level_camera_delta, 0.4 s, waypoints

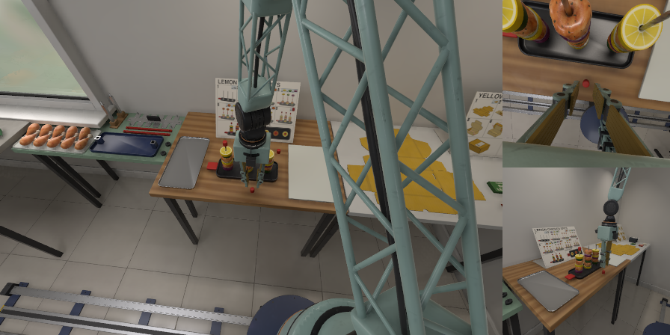R 5 708 496, 0 100 0, 99 0 -11, 34. Camera 787, 0 78 63, 100 0 0

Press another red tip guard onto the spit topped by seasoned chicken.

R499545499500500500500
